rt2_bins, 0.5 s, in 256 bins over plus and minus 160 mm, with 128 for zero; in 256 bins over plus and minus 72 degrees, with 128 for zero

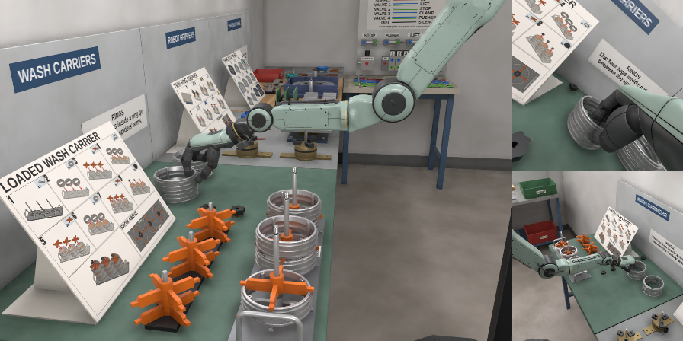R 830 -21 66, 34 -2 -94, 94 -5 34, 4, tips 20 44 148, 31 67 150, 8 68 150, -13 48 74. Base. Camera 449 1183 543, 16 -92 -35, -99 -16 -2

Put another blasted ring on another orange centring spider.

0 118 143 160 128 128 128 255 128 128 128 127 127 127 128 127 127 128 129 125 128 128 128
